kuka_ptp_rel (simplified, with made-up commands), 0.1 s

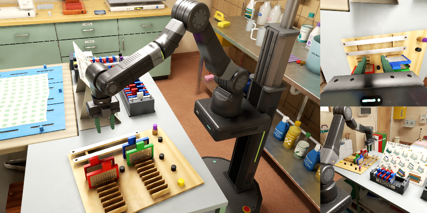R joints -17 48 61 0 70 99, 663 117 979, 0 -1 -100, -99 -14 0, 42. Torso joints 467. Base. Camera 730 931 1630, -27 -78 -57, -95 31 3

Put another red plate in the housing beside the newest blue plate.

PTP_REL {A1 -1.57, A2 2.38, A3 -4.49, A4 0.07, A5 2.05, A6 1.38}
